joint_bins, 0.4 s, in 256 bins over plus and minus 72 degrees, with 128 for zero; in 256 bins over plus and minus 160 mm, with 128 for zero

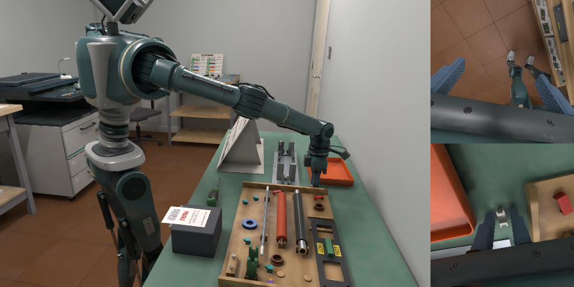R joints 65 57 -88 47 -86 67 39, 486 -547 16, 0 0 -100, -76 -65 0, 25. L joints -31 113 33 121 106 -79 42, 367 327 268, 0 0 -100, 0 -100 0, 110. Torso joints 508. Base. Camera -370 -1065 532, 58 74 -35, 78 -62 -1

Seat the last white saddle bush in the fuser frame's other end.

128 128 128 127 128 128 128 0 128 128 128 128 128 128 128 255 128 128 128 128
